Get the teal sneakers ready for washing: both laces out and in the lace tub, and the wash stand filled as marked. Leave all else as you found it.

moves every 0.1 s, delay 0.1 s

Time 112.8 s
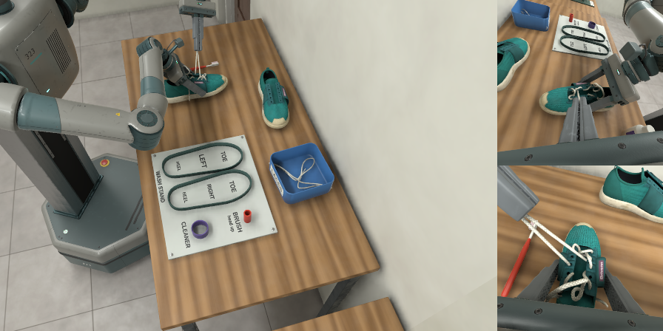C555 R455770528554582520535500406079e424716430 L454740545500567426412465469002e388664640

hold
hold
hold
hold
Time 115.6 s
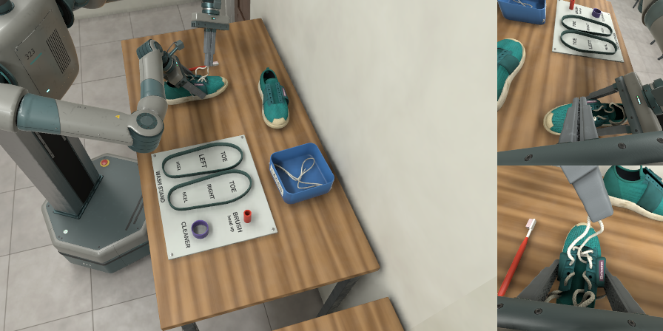C555 R455771527554582521534501406079e424717428 L465743526493577436411466469002e410719621

L507507478
hold
hold
L499498500
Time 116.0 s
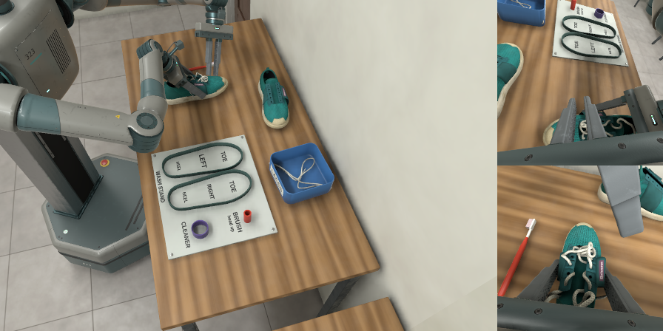C555 R455771527554582521534501406079e424717428 L468746518492577437412466469017e415723615

L499490506
L499483512499500500497
L496483519
L491490522500500500500
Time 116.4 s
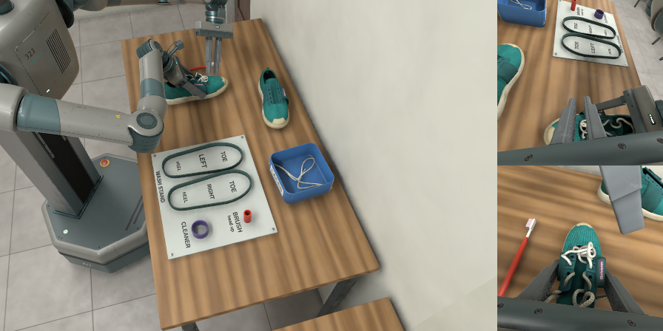C555 R455771527554581521534501406079e424717428 L468744519493577437411466469015e415722616

L484503522
L481514521
L479520518
L480521516
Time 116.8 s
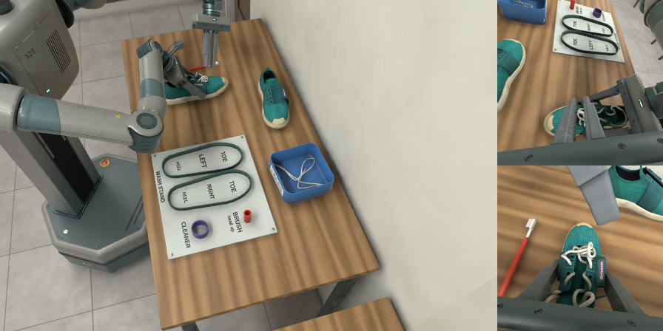C555 R455771527554582521534501406079e424717428 L465744527493577437411466469014e409718622

L485514511
hold
hold
L499500500
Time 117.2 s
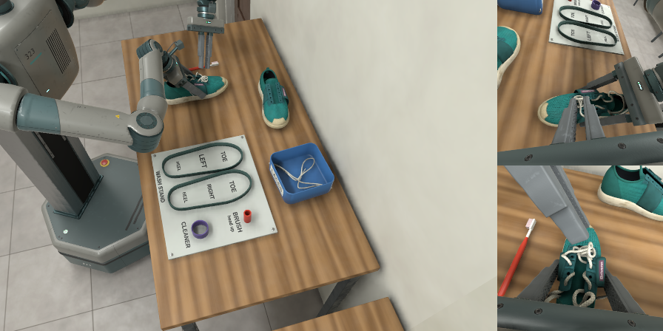C555 R455771527554582521534501406079e424717428 L460749531493577436411466469014e402716627

hold
hold
hold
hold
hold
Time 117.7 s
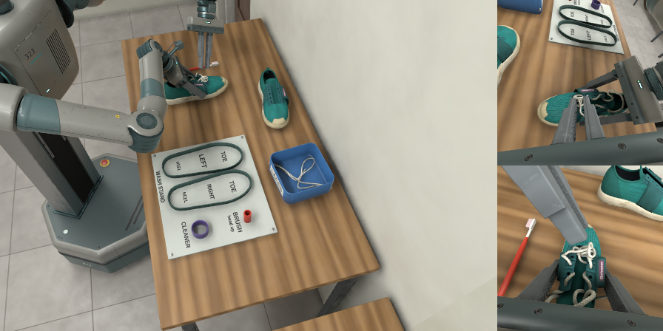C555 R455771527554582521534501406079e424717428 L460750531493577437411466469014e401716628

hold
hold
hold
L494504503501500501509
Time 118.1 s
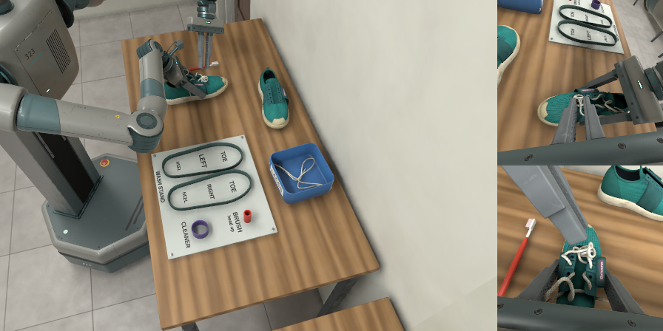C555 R455771527554582521534501406079e424717428 L460750531493577437412466469014e401716628

L488509506
L485513507502501502500
L485514505
L489513500
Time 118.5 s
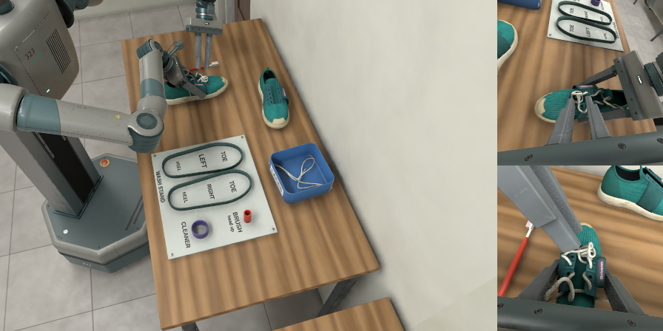C555 R455771527554582521534501406079e424717428 L457752533492577437412465468023e399714629

L493513496
L496511493
L497510492
L498507494
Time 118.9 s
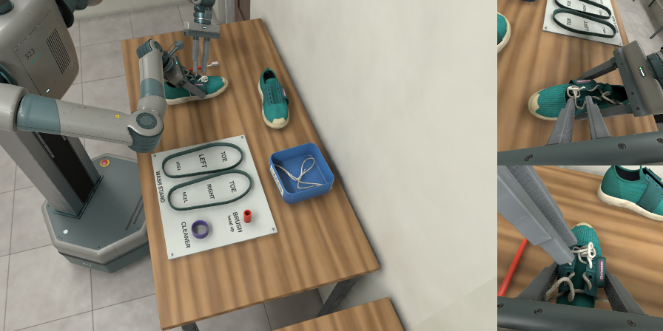C555 R455771527554582521534501406079e424717428 L454756532490578438412464469023e398715630

hold
hold
L499501499501500500494
hold
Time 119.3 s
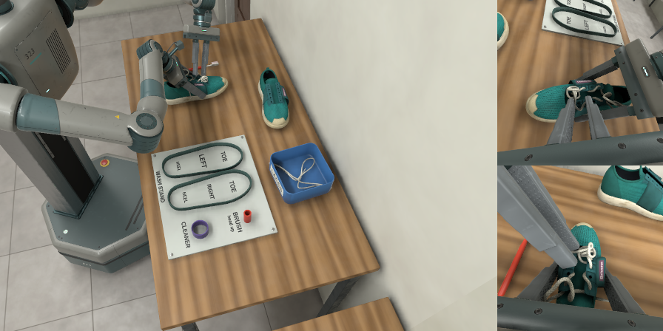C555 R455771527554582521534502406079e424717428 L454758531491578438412465469023e398717629

L499501499500500501494
hold
L497500498500500501496
hold
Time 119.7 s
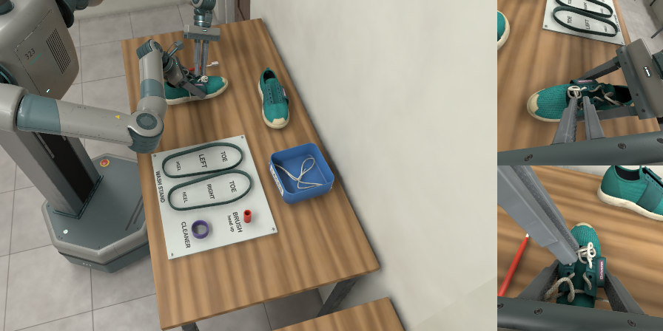C555 R455771527554581521534502406079e424717428 L455758531491578438412464468013e398717629

L497500498500500500497
hold
L498500498500500500497
hold
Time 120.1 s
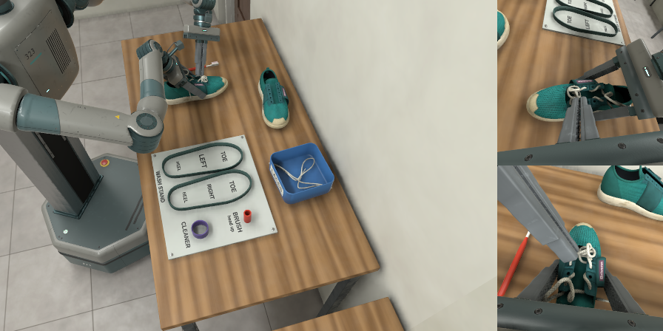C555 R455771527554581521534502406079e424717428 L454758531491578438412464468004e398717629

hold
L499501498500501500504
hold
hold
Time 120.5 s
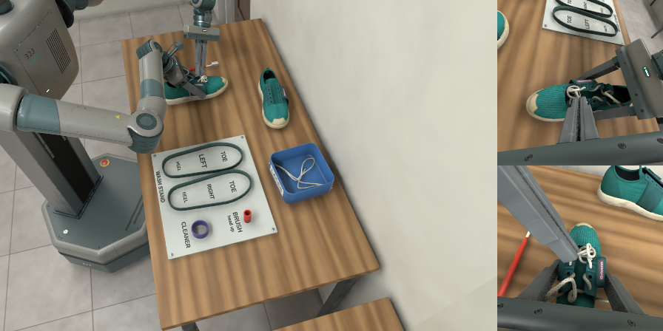C555 R455771527554581521534502406079e424717428 L454758531490578439412464468003e398717629

hold
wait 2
L500499499
L500497500
L501495501
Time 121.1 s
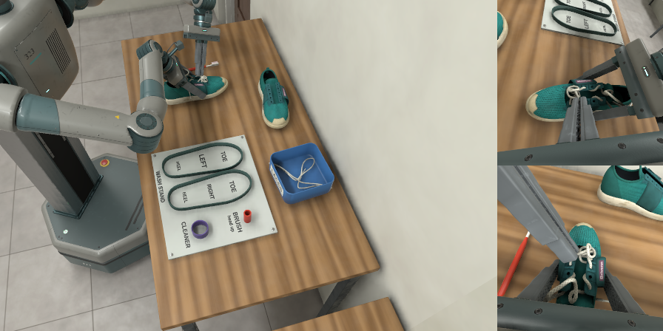C555 R455771527554581521534502406079e424717428 L454758531490578439412464469003e399717629

L502493502
L502492503
L502492503
L502492503
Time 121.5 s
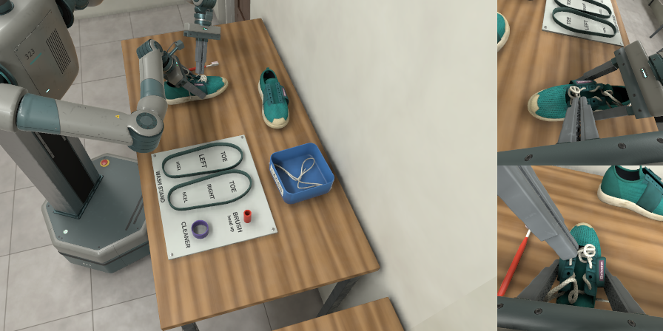C555 R455771527554582520534501406079e424717428 L455756532490578439412464469003e399716629

L502492503
L503491503
L503491504
L503490504500499499500
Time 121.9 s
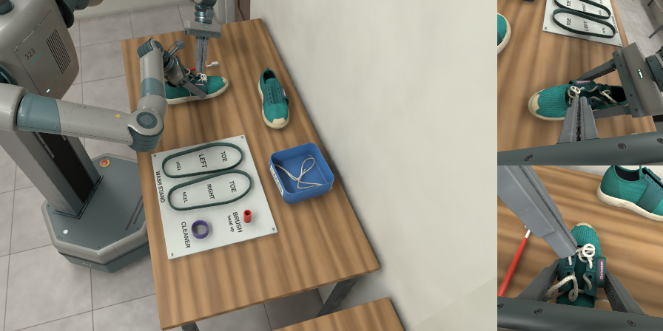C555 R455771527554582520534501406079e424717429 L455755533489578439412464469003e399715629

L503490504
L504489504
L504489504
L504489504
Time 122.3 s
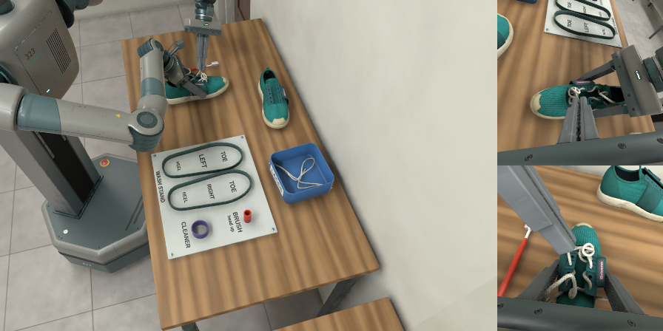C555 R455771527554582520534500406079e424717429 L456753534489578439412464469003e399714629

L504489505
L504488505
L504488505
L504489504
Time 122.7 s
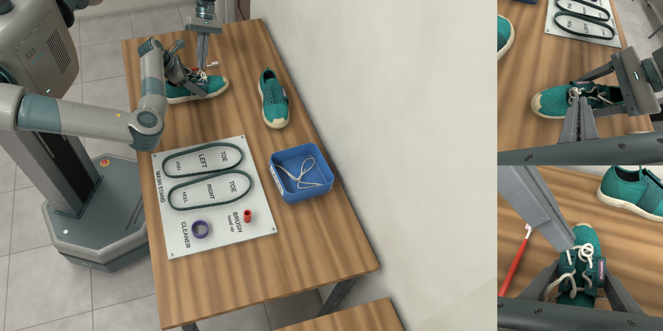C555 R456771527554582520534501406079e424717429 L456751534489578439412463469003e400713629

hold
L503492503
hold
hold
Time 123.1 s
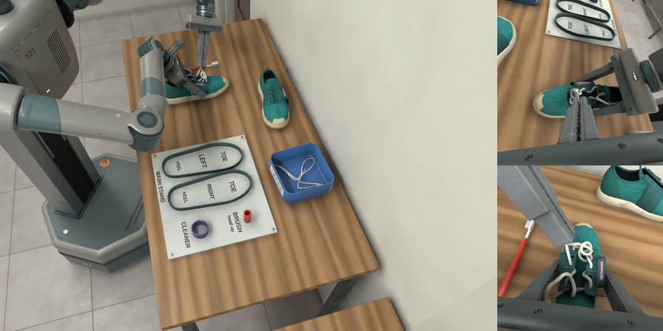C555 R455771527554582520534500406079e424717429 L457750535490578439412464469003e400713630

hold
L499500501
L497504500
L497505500
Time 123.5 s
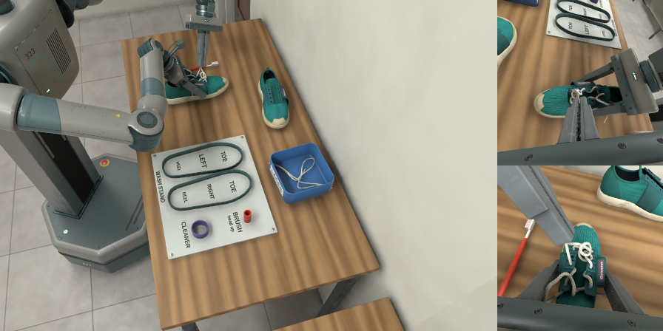C555 R455771527554582520534501406079e424717429 L457750535490578439412464469003e400713630

hold
hold
hold
hold
hold
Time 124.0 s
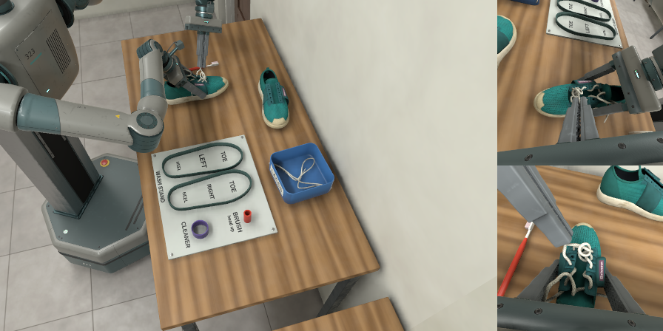C555 R455771527555581520534501406079e424717428 L457752535490578439412464468003e399713630

L496500502e497503500
L495502505e495500502
L493504507
L493505508
L492505508
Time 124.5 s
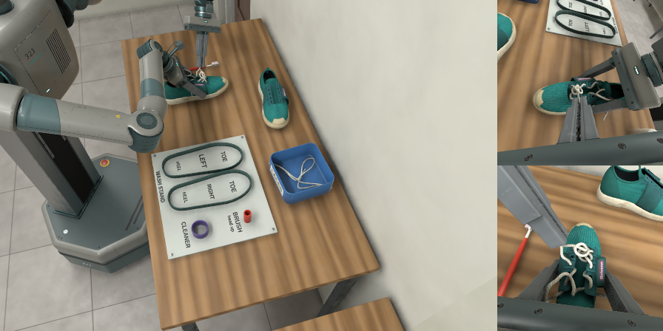C555 R455771527555581520534501406079e424717428 L455753537491578438412464468003e397712631

L493505508
L495503507
L496500505
L498498504
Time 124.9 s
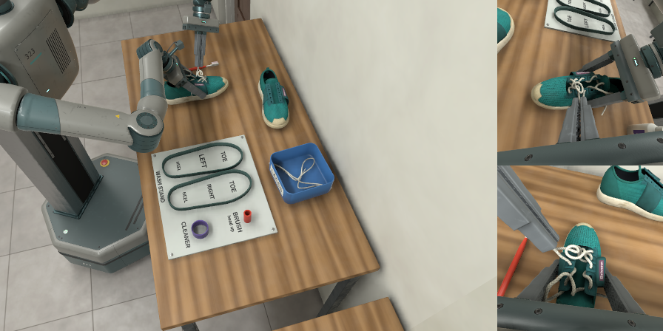C555 R455771527555581520534501406079e424717428 L454754539490578438412464469003e394710633

L498497504
L499497505
L499496506
L499496506
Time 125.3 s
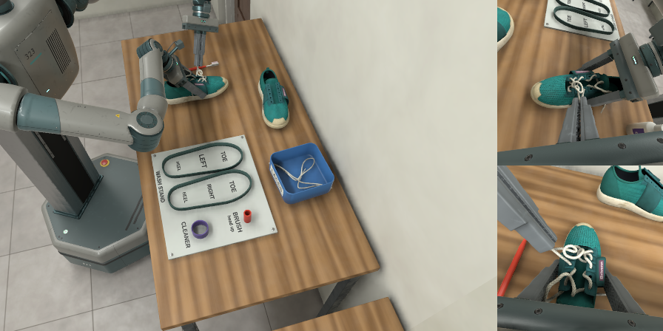C555 R455771527555581520534500406079e424717429 L453754540490578438412464469003e393708634

L499496506
L499496506
L499496507
L500495507
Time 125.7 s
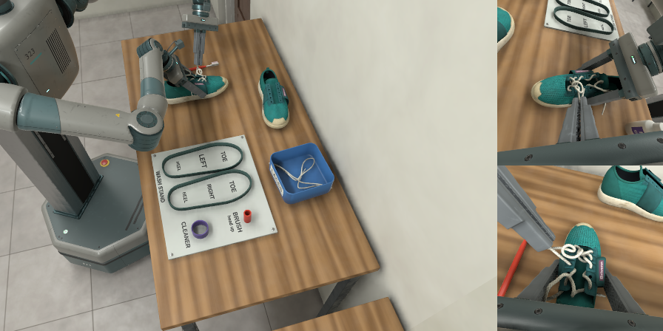C555 R455771527554582520534500406079e424717429 L453754541490578438412464469003e392707635

L500495507
L500495507
L499495508
hold
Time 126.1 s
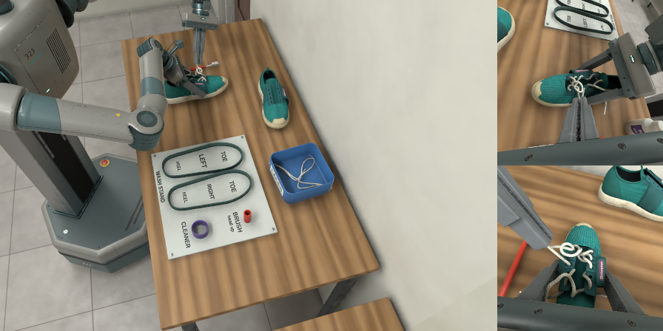C555 R455771528554582520534500406079e424717430 L453753542490578438412464469003e392706635

hold
hold
hold
hold
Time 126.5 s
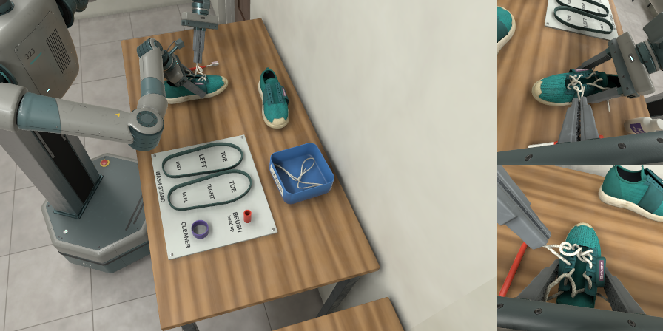C555 R455771528554582520534500406079e424717429 L452753543490578438412464469003e391704636

hold
L500497504
L500496505
L500495506
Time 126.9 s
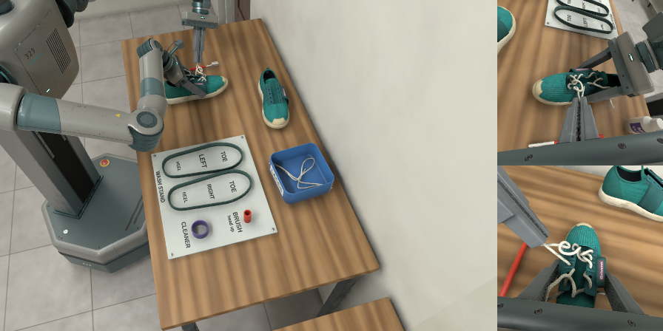C555 R455771528554582520534501406079e424717429 L452753543490578438412464469003e391704636

L500495506
L500495507
L500495507
L500494508
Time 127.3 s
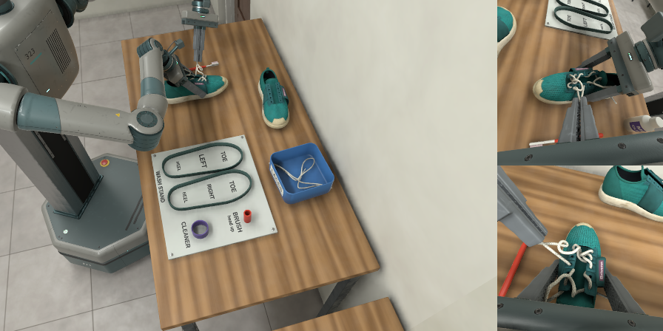C555 R455771528554582520534500406079e424717429 L452752544490578438412464469003e391703637

L500494508
L500494508
L500494508
L500494508
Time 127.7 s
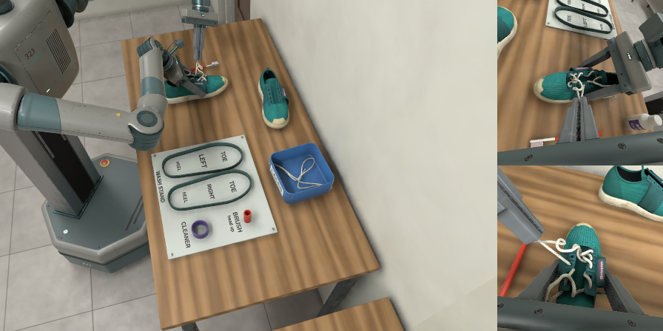C555 R455771528554582520534500406079e424717430 L452751545490578438412464469003e390701637

L500494508
L500494509
L500494509
hold
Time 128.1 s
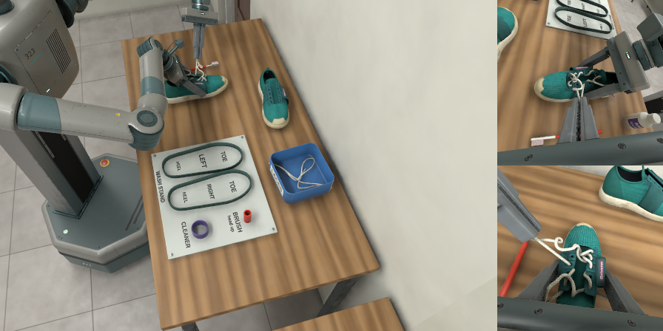C555 R455771528554582520534500406079e424717430 L452751547490577437412464469003e390700638

hold
hold
hold
L500496504
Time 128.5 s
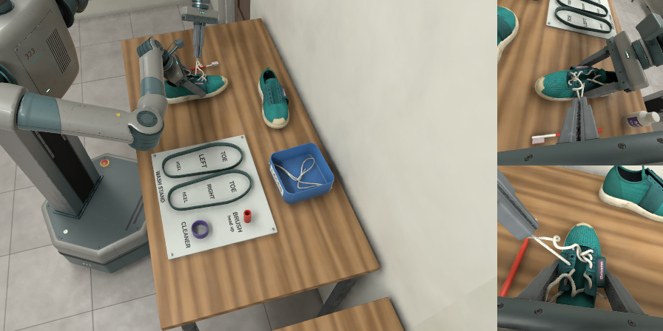C555 R455771528554582520535500406079e424717430 L452750547490578438412464469003e389698638

hold
hold
L500499499
L500501495
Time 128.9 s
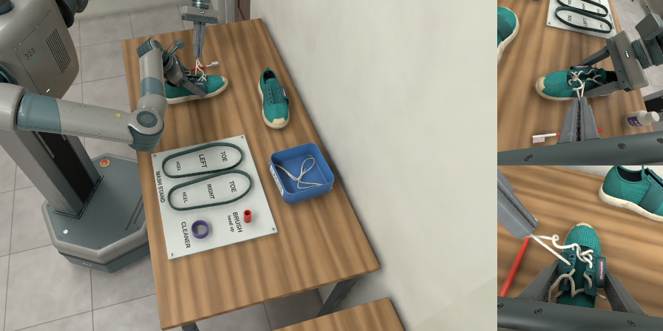C555 R455771528554582520535501406079e424717429 L452750548490578438412464469003e389698638

L500501494
hold
hold
hold
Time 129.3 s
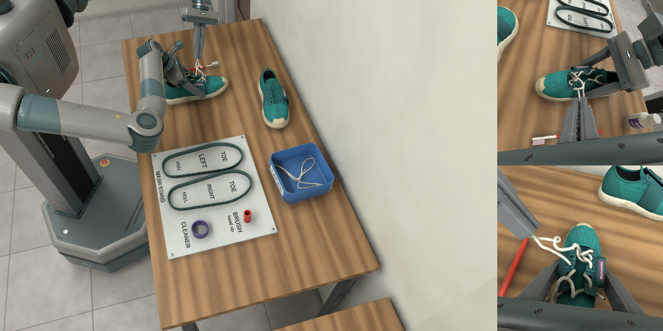C555 R455771527554581521534501406079e424717428 L453751546490578439412464468003e390700637

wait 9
L499498501
L499497502
L499496504
L499496504
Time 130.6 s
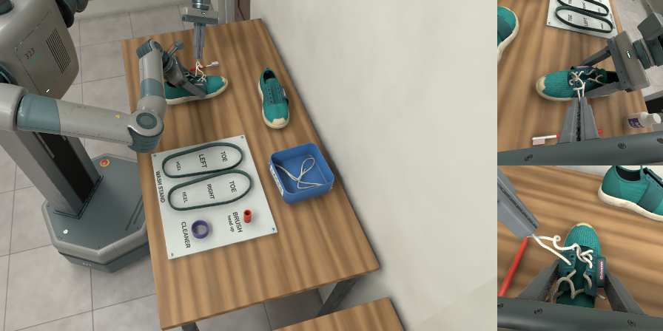C555 R455771527554581521534501406079e424717428 L453750547490578438412464468003e390700638

L499495504
L499495505
L499494506
L500494507
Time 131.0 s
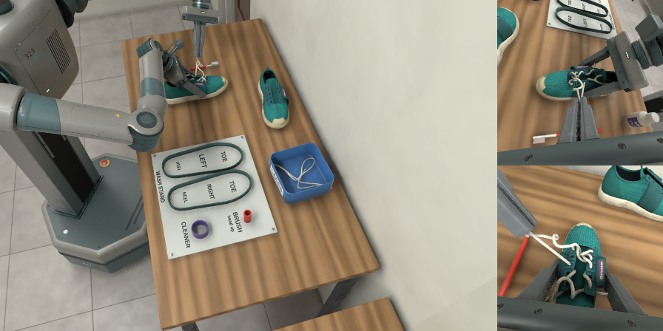C555 R455771527554582520534500406079e424717429 L453750547490578438412464469003e390698638

L500494507
L500494507
L499493507
L499493507
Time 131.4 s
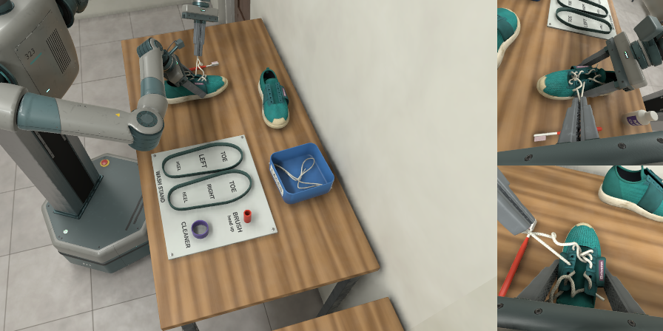C555 R455771528554582520534500406079e424717429 L453749549490578438412464469003e389697639

L500492508
L500493508
L500493508
L500492508
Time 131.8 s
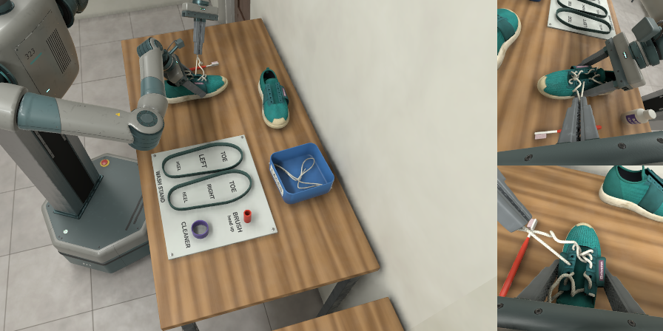C555 R455771528554582520534500406079e424717430 L453748550490578438412464469003e389695639

hold
hold
hold
hold
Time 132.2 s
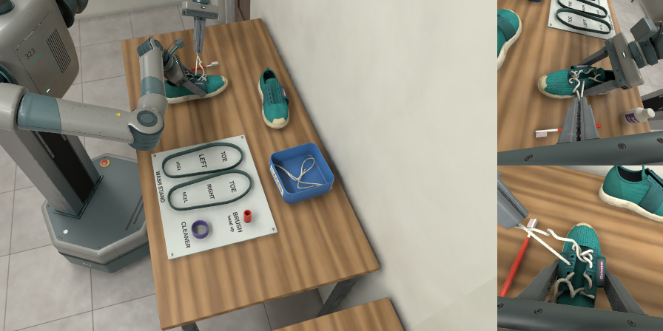C555 R455771528554582520534500406079e424717430 L453747551490578438412464469003e388694639

hold
hold
L500495505
L500494505
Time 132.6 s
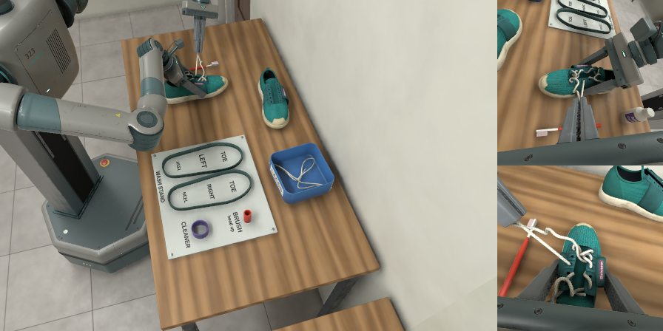C555 R455771528554582520534501406079e424717429 L453747551490578438412464469003e388694639

L500493506
L500493506
L500493507
L500492507
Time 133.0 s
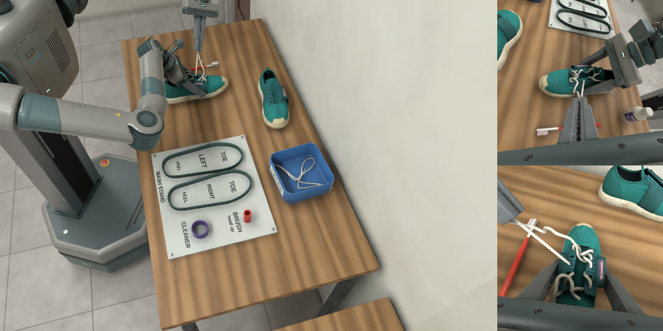C555 R455771528554582520534500406079e424717429 L453746552490578438412464469003e388693640

L501492507
L501492507
L501492507
L500492507
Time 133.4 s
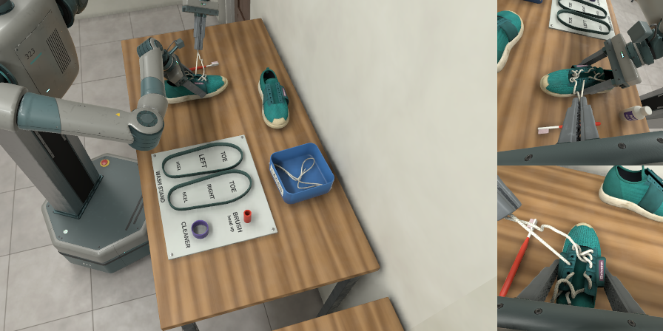C555 R455771528554582520534500406079e424717430 L453745553490578438412464469003e388693640

L500492507
L501491507
L501491507
L501491507
